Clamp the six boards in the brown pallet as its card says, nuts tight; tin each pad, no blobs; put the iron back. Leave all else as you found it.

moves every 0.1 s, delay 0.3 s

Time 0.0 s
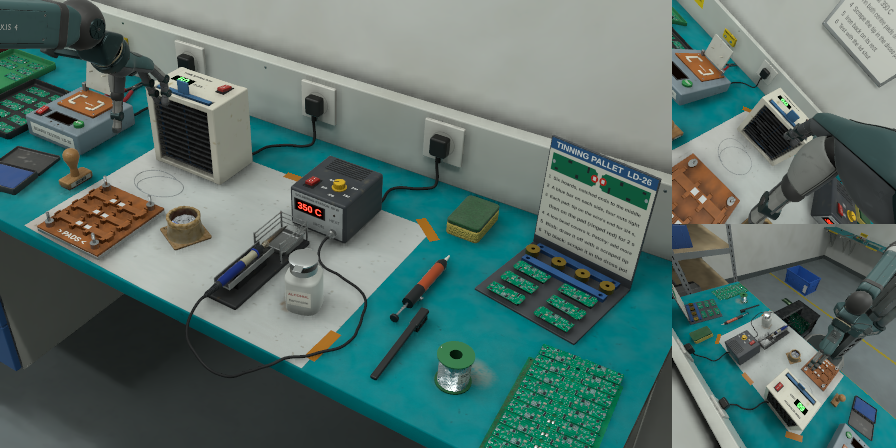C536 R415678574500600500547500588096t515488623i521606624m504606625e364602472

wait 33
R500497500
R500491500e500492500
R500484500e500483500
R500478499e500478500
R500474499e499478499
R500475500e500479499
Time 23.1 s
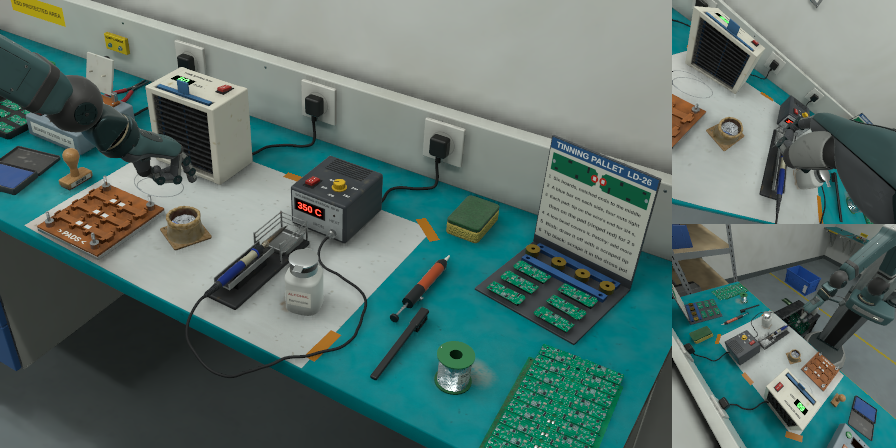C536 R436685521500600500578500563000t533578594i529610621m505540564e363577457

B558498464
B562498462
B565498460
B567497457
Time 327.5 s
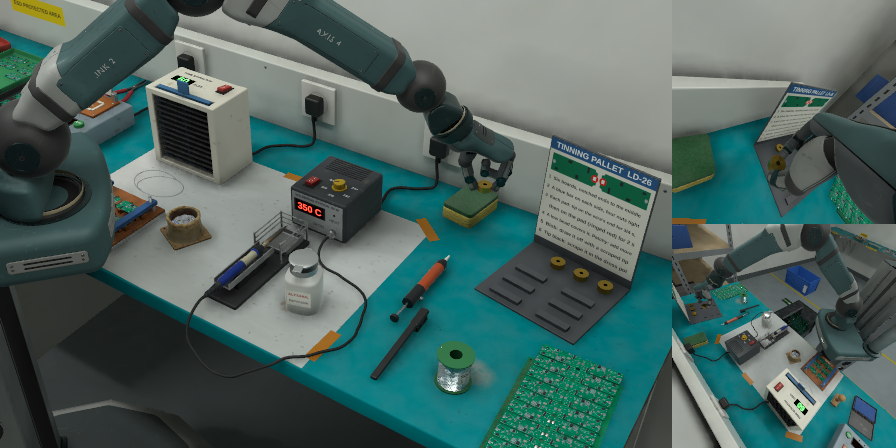C536 R557690538503598519599499489009t515530624i516564625m506545563e452593517

R451498525500493501500
R451498525500493501500
R451498525500493501500
R451498525500493501500
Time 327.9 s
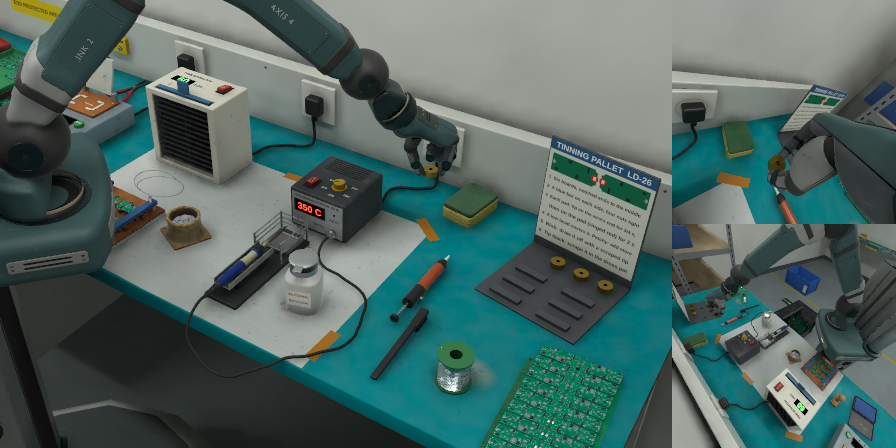C536 R536689548501598519600499498009t515530624i516564625m506545563e439583520

R451498526500492501500
R451498526500491501500
R451497526500491501500
R450497526500491500500
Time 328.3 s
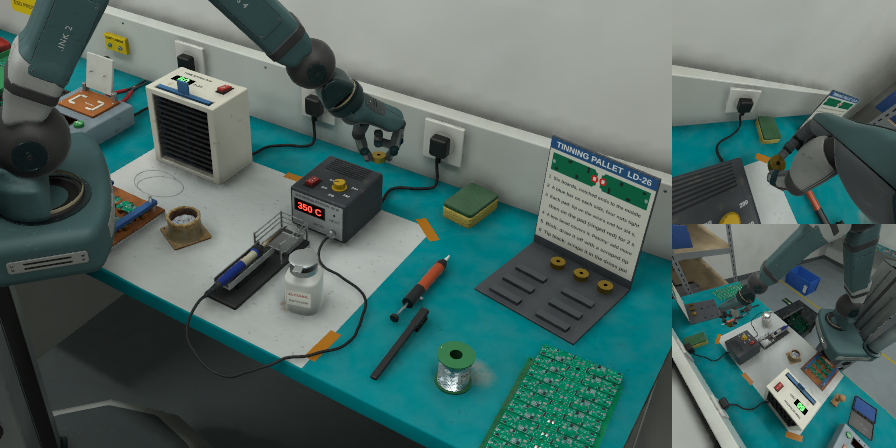C536 R515688558499598519600499509009t515530624i516564625m506545563e427576521

R450499526500490500500
R451502526500489501500
R455512524500490501500
R462523521500491501500
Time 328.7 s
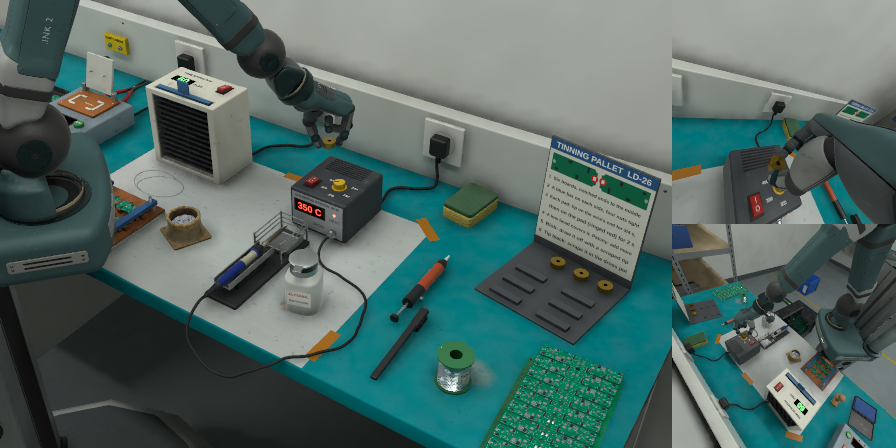C536 R493687568497598519597499523009t515530624i516564625m506545563e415571521

R474527515500494501500
R484523509501497501500
R492514504
R497505502500499500500
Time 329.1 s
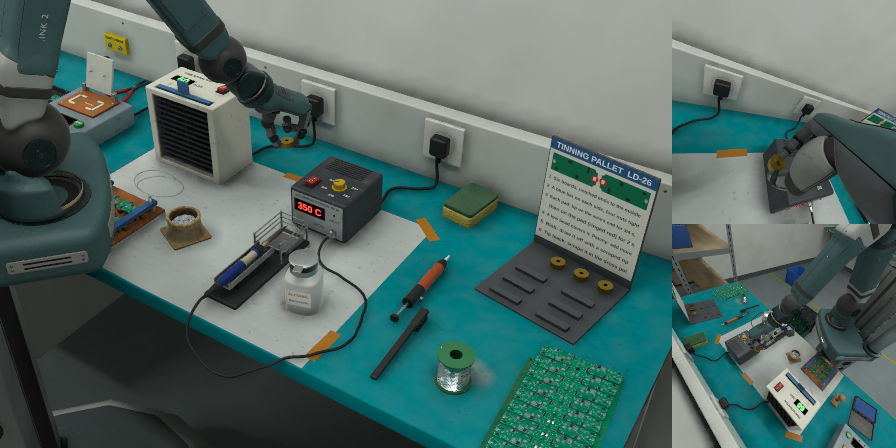C536 R477695575494598518594500535009t515530624i516564625m506545563e414572524

hold
hold
hold
hold
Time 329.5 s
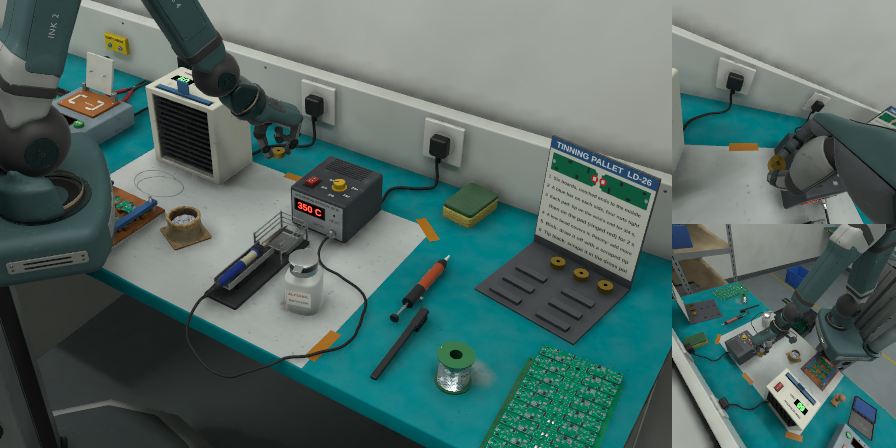C536 R475699576493598518593500536009t515530624i516564625m506545563e416573526

hold
R501500501
hold
hold
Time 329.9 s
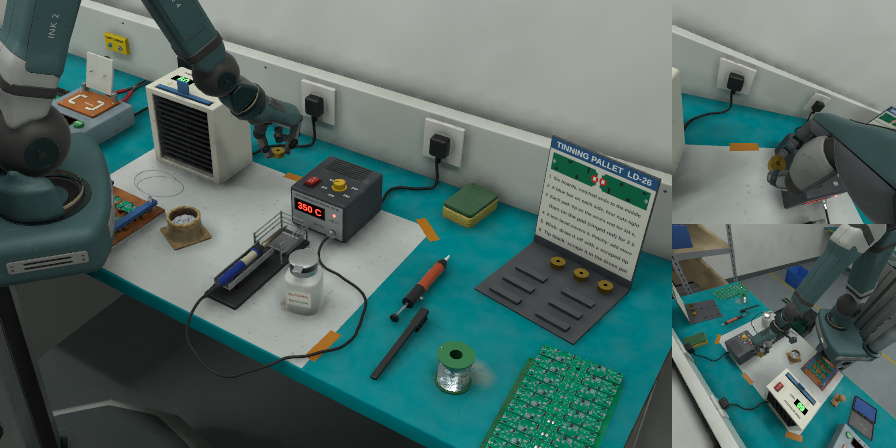C536 R475699576493598518593500536009t515530624i516564625m506545563e416573526

hold
B499500500
B492500502
B480500504
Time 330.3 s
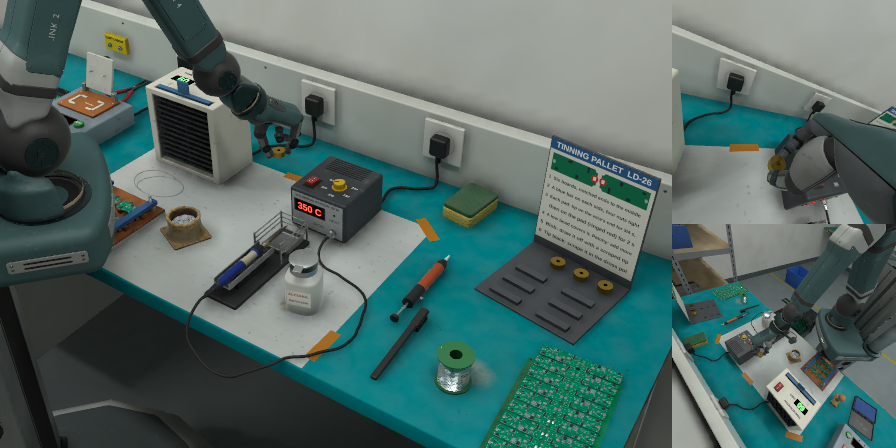C536 R475699577493598518593500536009t515530624i516564625m506545563e416573526

B467500507
B455500509
B447499511
B441499512
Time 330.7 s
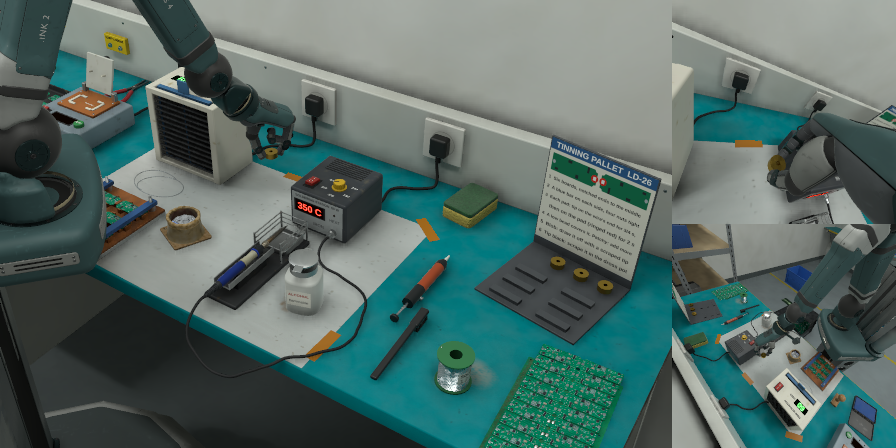C536 R467699575493598518593500537009t515530624i516564625m506545563e408573525

B439499510
B439499509
B443499510
B450500508
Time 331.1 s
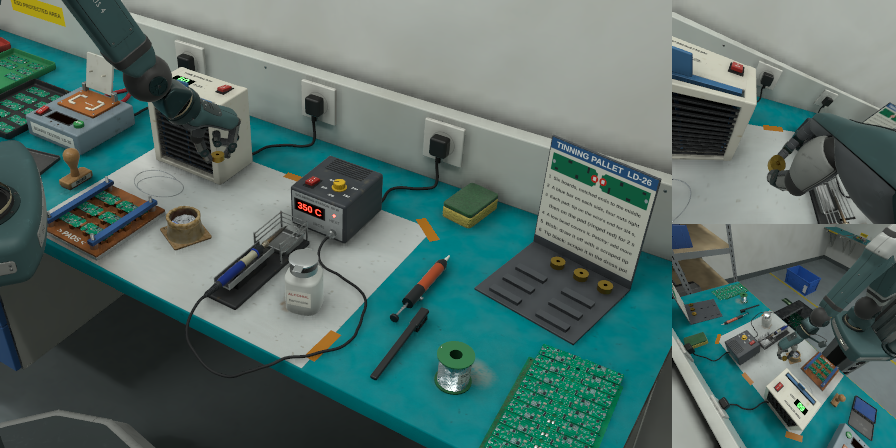C536 R441699571492598518592500540009t515530624i516564625m506545563e384573519

B459500506
B470500506
B483500504
hold
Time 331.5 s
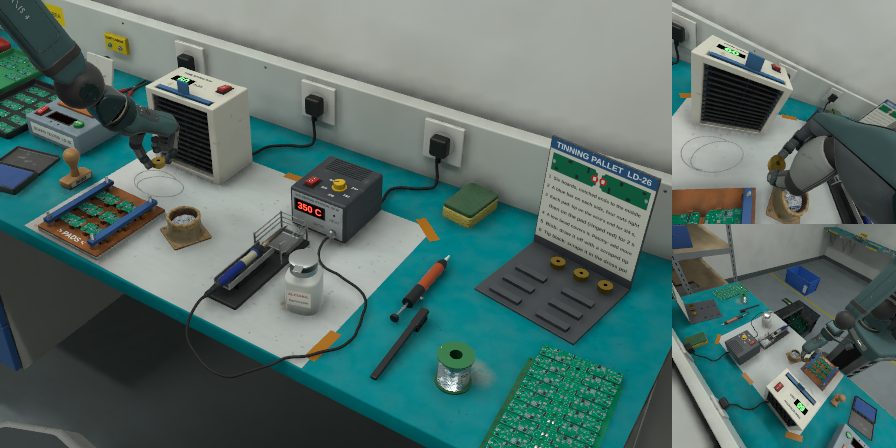C536 R417699566492598517591500542009t515530624i516564625m506545563e362573512

hold
hold
hold
hold
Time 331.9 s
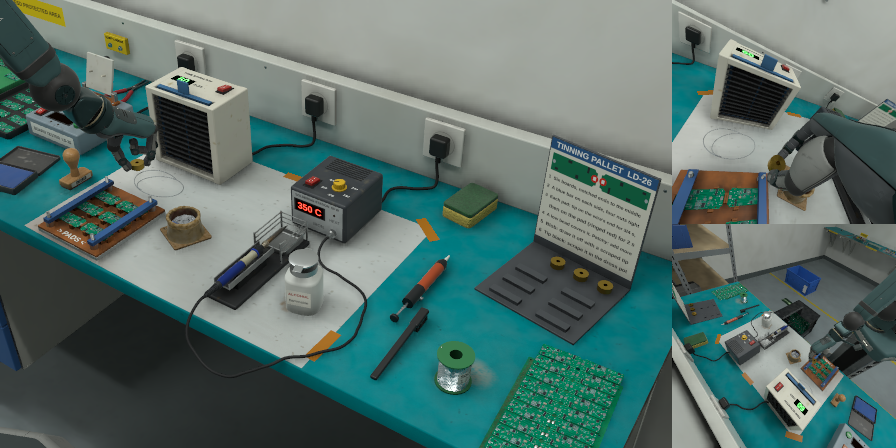C536 R413699566492598517590500543009t515530624i516564625m506545563e358573511

hold
hold
R503513500
R506525500500501500500
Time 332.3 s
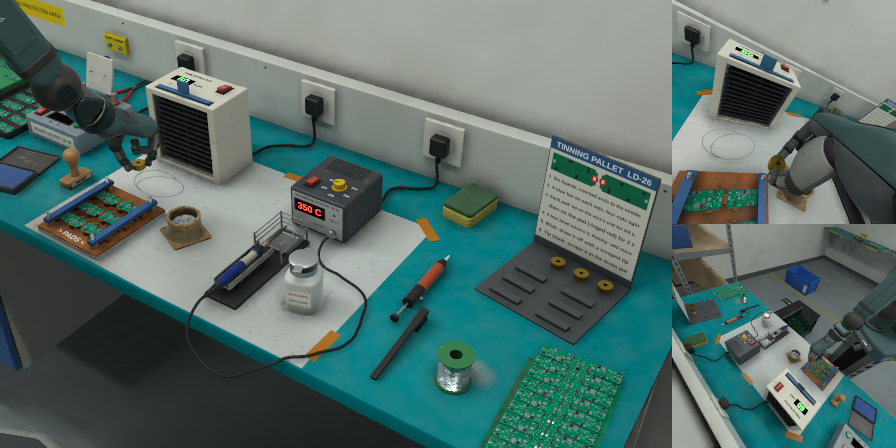C536 R413699566492598517590500543009t515530624i516564625m506545563e358573511

R508529501
R506525500500501500500
R503515499
hold
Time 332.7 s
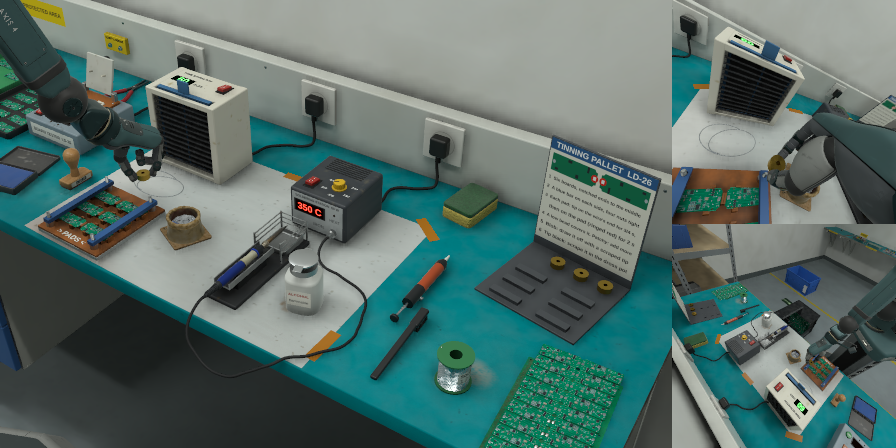C536 R415707566492598517591500542009t515530624i516564625m506545563e365577517

hold
hold
hold
R500505500
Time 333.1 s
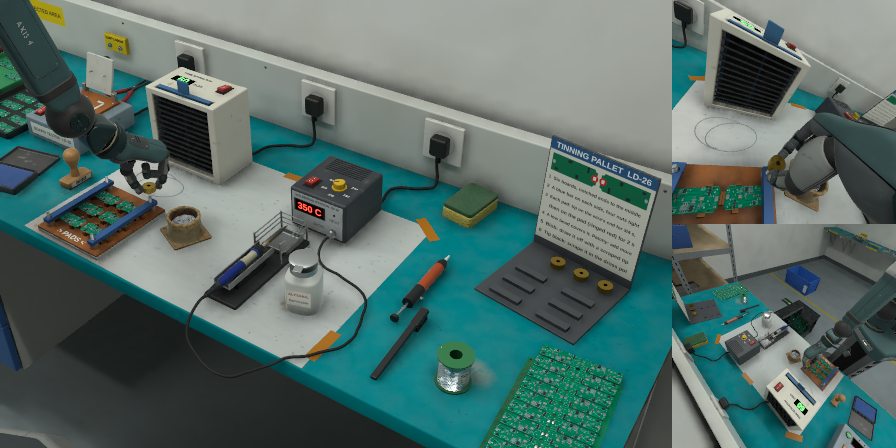C536 R416711566492598517591500542009t515530624i516564625m506545563e369579519

R499509500
R500509500
R500506500
R500503500
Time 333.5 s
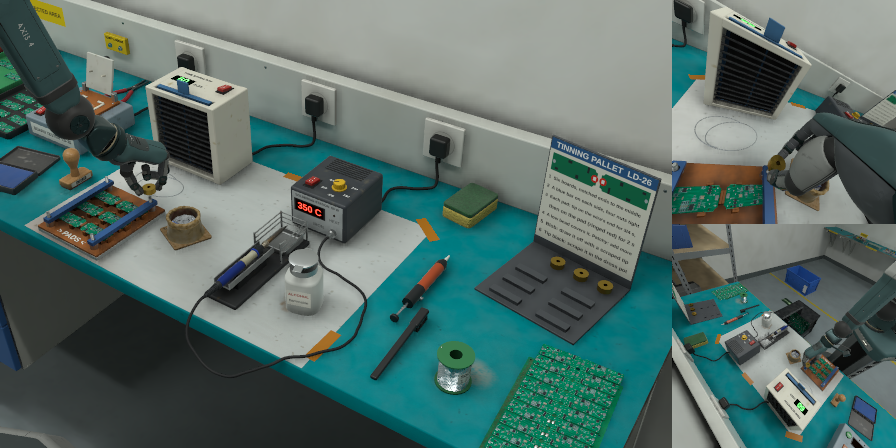C536 R416713566492598517591500542009t515530624i516564625m506545563e370581520

hold
hold
hold
R500503500
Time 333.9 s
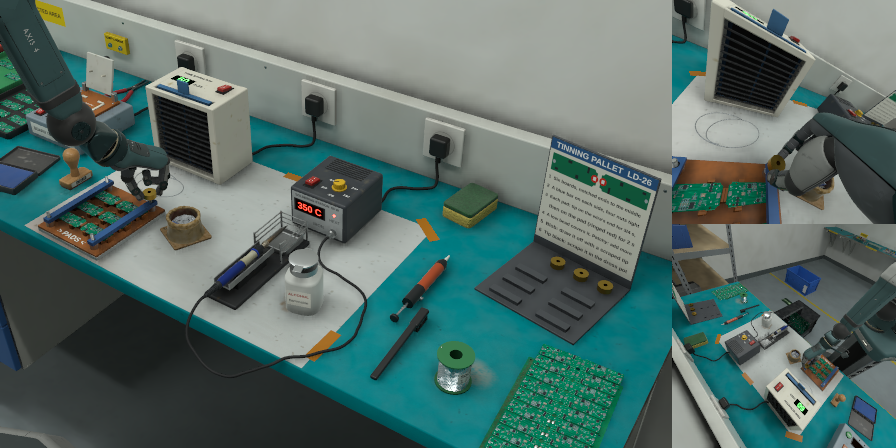C536 R416715566492598517591500542009t515530624i516564625m506545563e371582522

R500505500t501505499i501495499
R500504500t500502500i500498500
Rt500499500i500501500
Rt500497500i500504500
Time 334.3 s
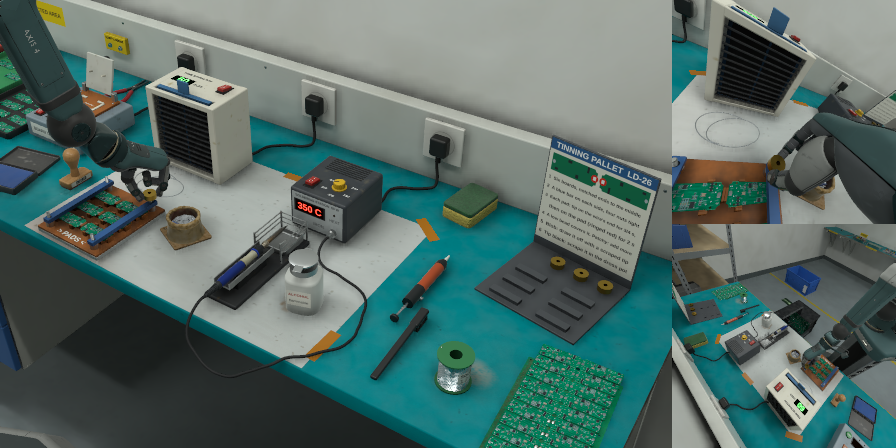C536 R416716566492598517591500542010t515530624i516564625m506545563e372582522

hold
hold
Rt500498500m500499503
Rt500498500m500500506
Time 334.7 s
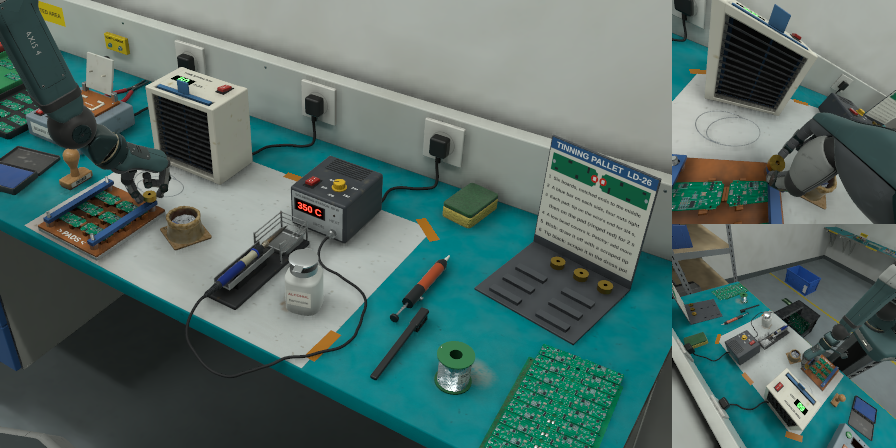C536 R416717566492598517591500542014t515527624i516567625m506545563e372583522

Rt500498500m500500506
R500500500499498499500i499501500m500500506
R500500500497495498500m500500502
R500500501496493497500m500500502
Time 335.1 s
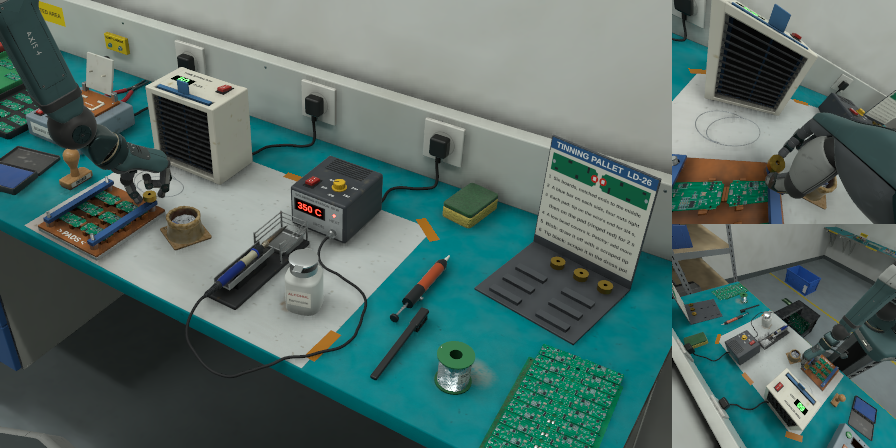C536 R416717566492598517591500542016t515525624i516568625m506544568e372583522

R500500502495492497500m500500502
R499500501495492497500
R499500501495492497500m500500502
R500500502495492497500m500500502
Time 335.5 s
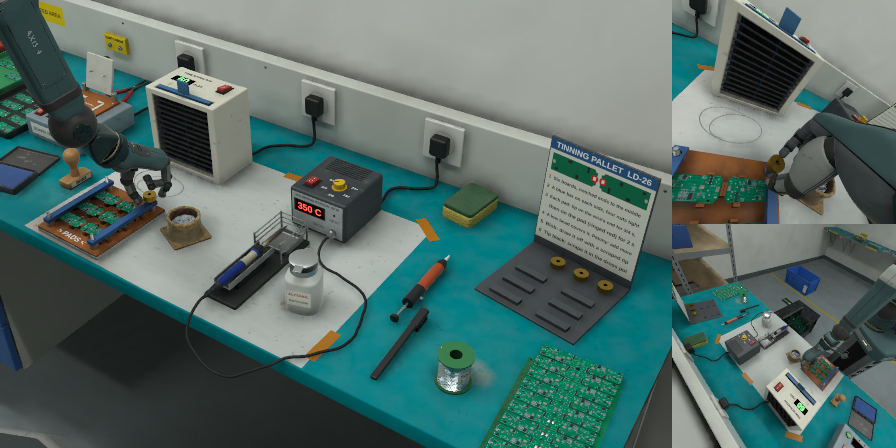C536 R416717566494599511586499550017t515525624i515569625m506544571e372583523

R500500502495492497500
R499501501496493497500
R499500501497495498500m500500501
R500500500498497499500
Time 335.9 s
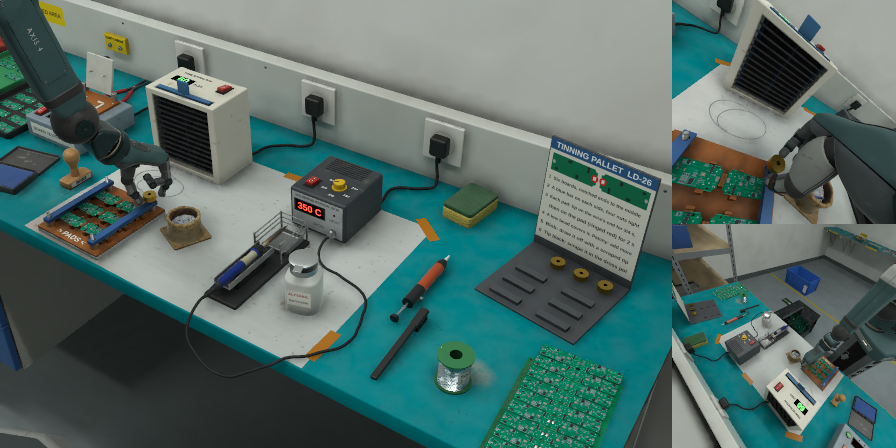C536 R416717566498600503579500561017t515525624i515569625m506544573e372582523

hold
R500500500
hold
hold
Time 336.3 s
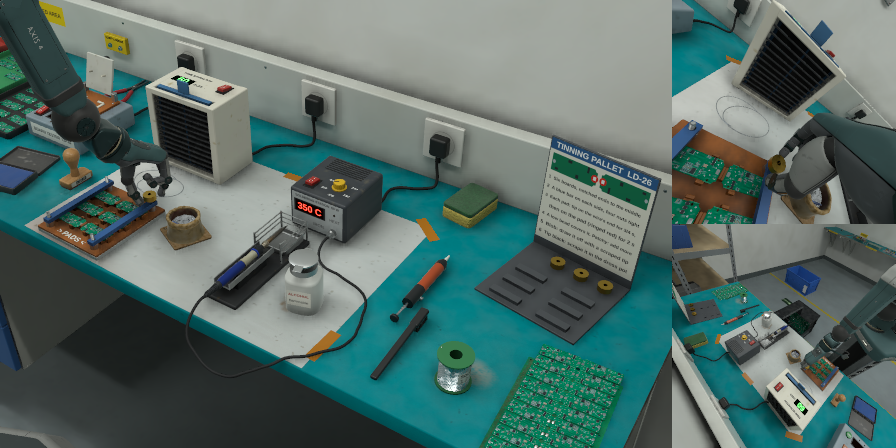C536 R416717566500600500576500565017t515525624i515569625m507543574e371582523

R500500501
hold
hold
hold
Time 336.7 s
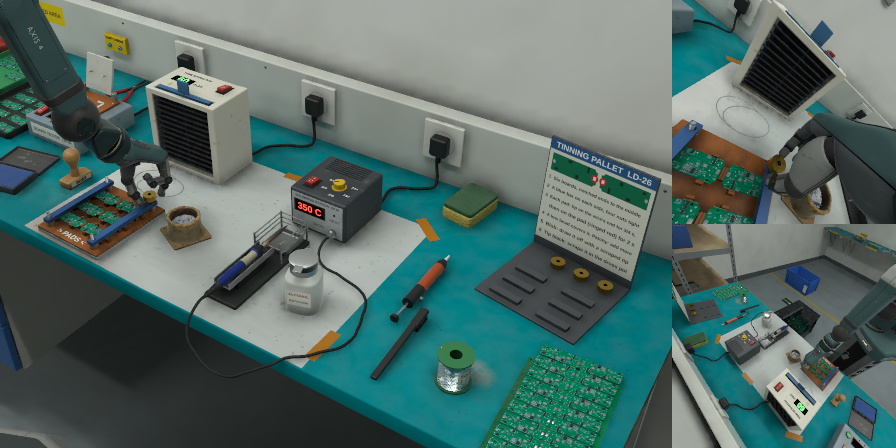C536 R416717567500600500576500565017t515525624i515569625m507543574e371582523

Rt500504500i500496500
hold
Rt500504500
Rt500499500i500496500
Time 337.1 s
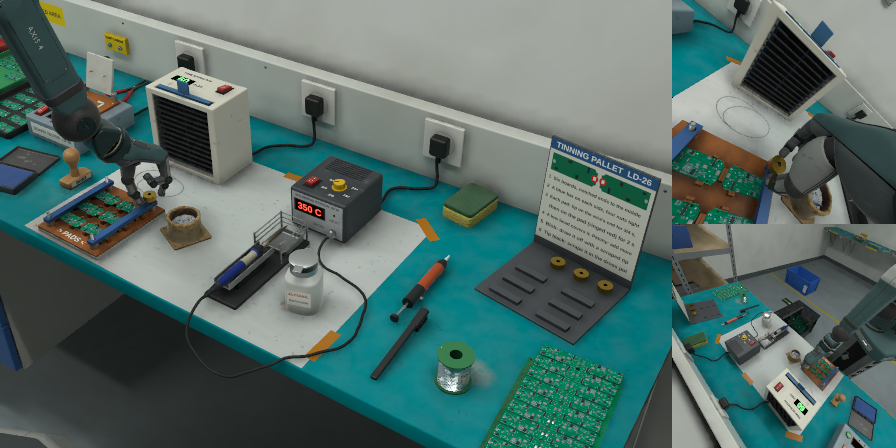C536 R416717567500600500576500565016t515525624i515569625m507543574e371583523

Ri500496500
R500500501i500496500
Rt500503499i500498499
Rt501505499i501498499m500500498
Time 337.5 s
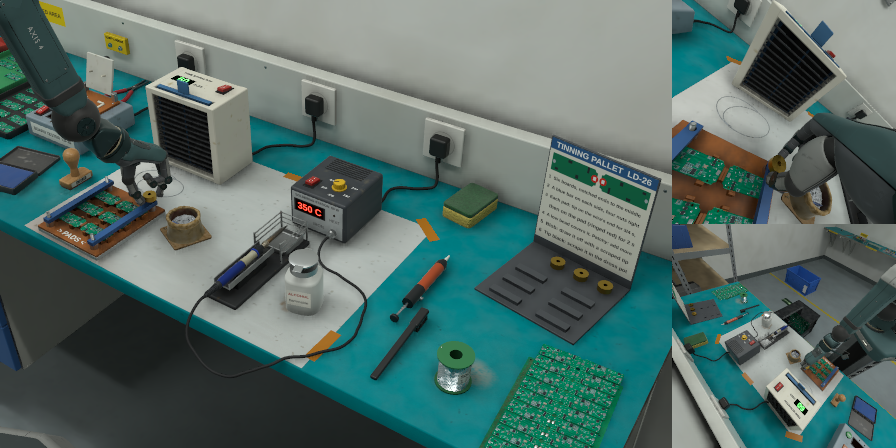C536 R416717567500600500576500565013t515526624i515565625m507544574e371582523

Rt501506499i501497499m500500497
Rt501504500
Rm500500497
Rm500500497
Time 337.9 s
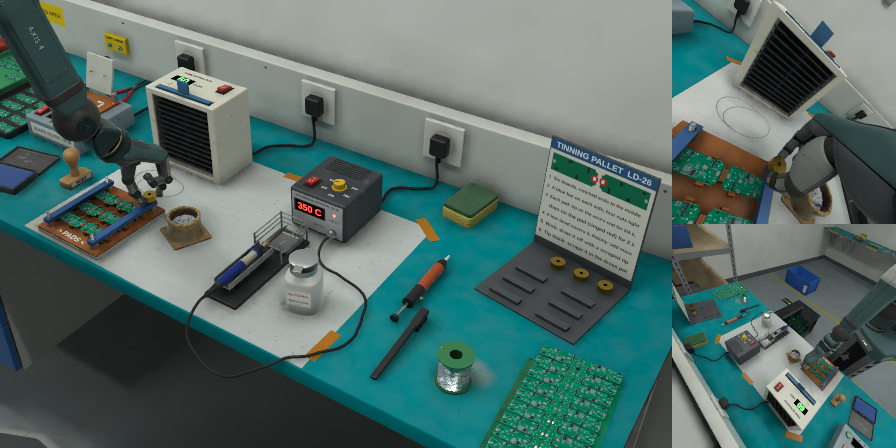C536 R416717567500600500576500565012t515527624i516564625m507544573e371583524

hold
hold
hold
Rt500505499i500496499m500500499
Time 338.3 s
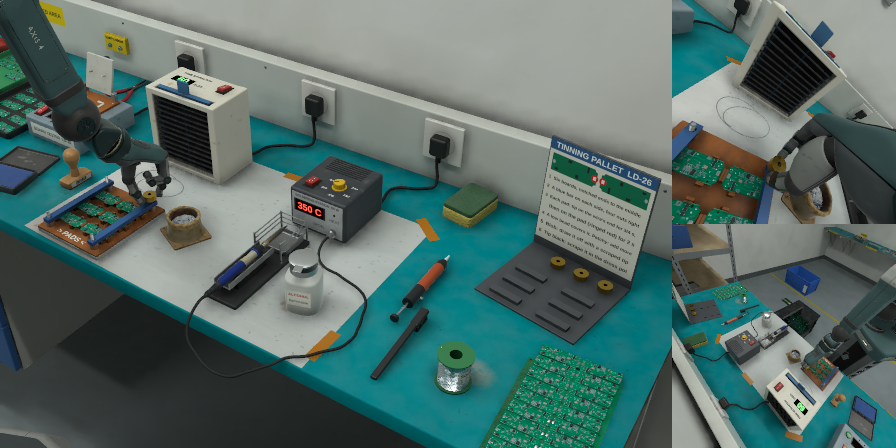C536 R416717567500600500576500565012t515527625i516564625m507544569e371583524

hold
Rt501505499m500500498
Ri501495499
hold
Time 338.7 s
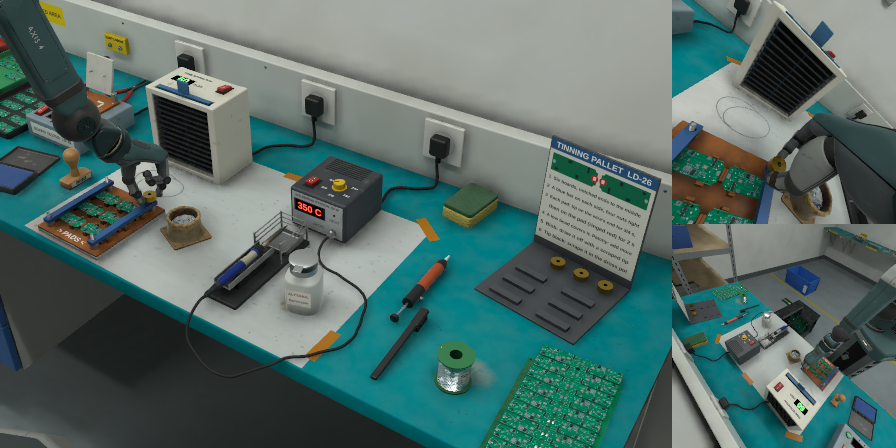C536 R416717567500600500576500565011t515528624i515564625m507544568e371583524

Rt501506499
hold
Rm500500499
Ri501494499m500500501
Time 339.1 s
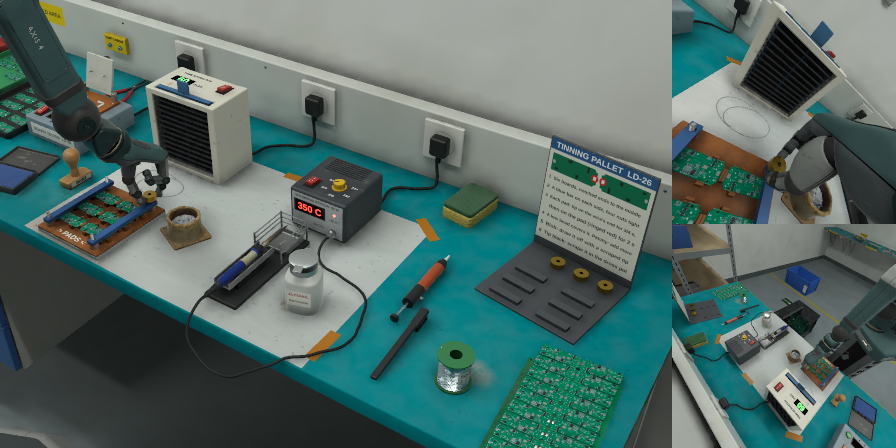C536 R416717567500600500576500565011t515528624i516564625m507544567e371583524

Rt500497500i500503500m500500502
Rt499495500i501505500m500500503
Rt495496500i505504500m500500503
Rt489500500i511500500m500500503
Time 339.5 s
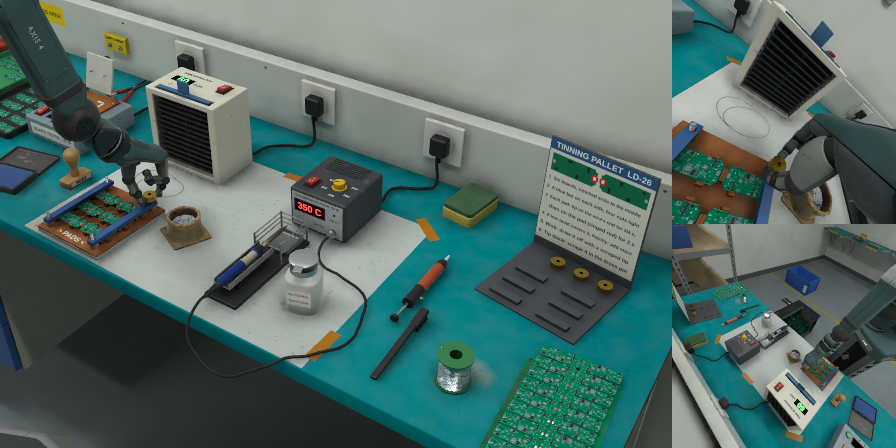C536 R416717567500600500576500565012t515527625i516564625m507544567e371583524

Rt485506500i514494500m500500503
Rt487508500i512492500
Rt495509500i505492500
Rt503510499i498491498m500500501
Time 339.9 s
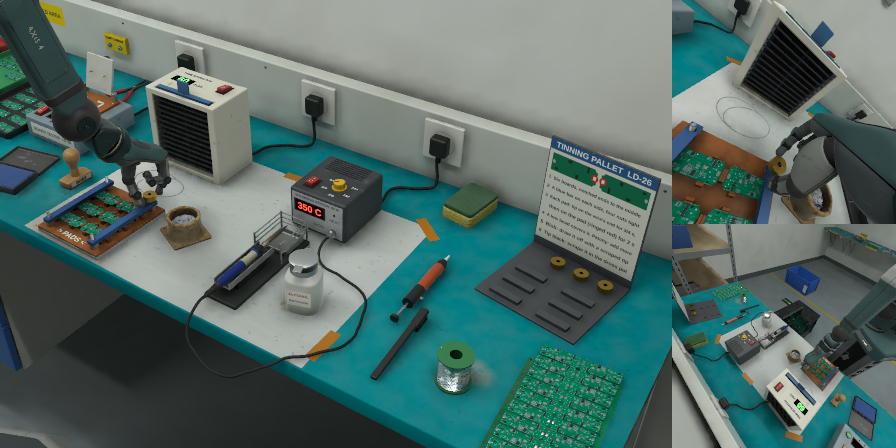C536 R416717567500600500576500565015t505525625i526566625m507544571e371583524

Rt508510499i494490497
Rt508506500i494493498m500500501
Rt507504500
Rt508503500i495495499
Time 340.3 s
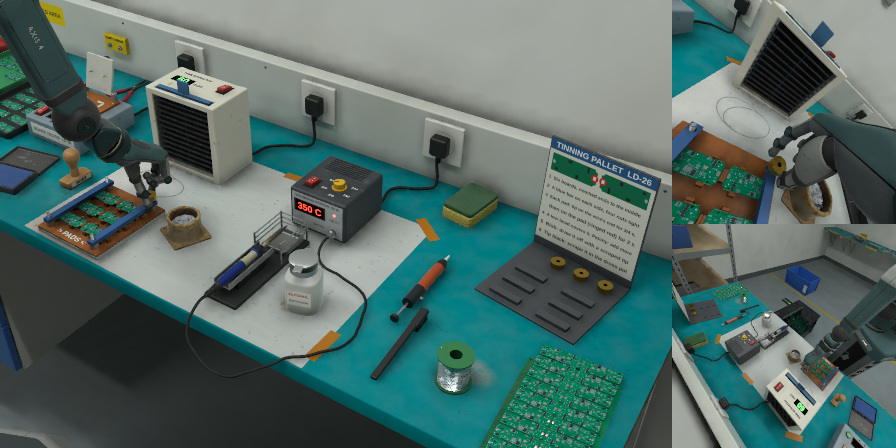C536 R416717567500600500576500565000t501535624i530557624m507544573e371583524

Rt509504499i495496498m500501501
Rt510504498i494496497
Rt511505498i494495497
Rt511505498i493495497
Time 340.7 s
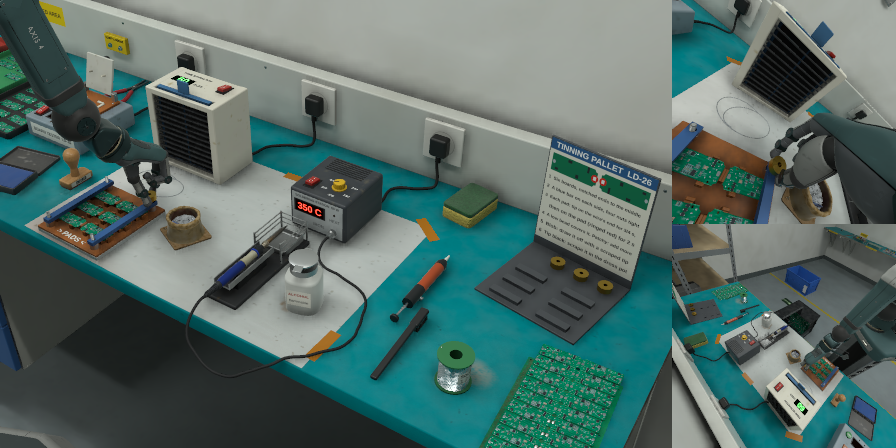C536 R416717567500600500576500565003t504533625i526559626m507544573e371583524

Rt511507498i494494498
hold
Rt504499500i497502500
Rt503496500i499504500
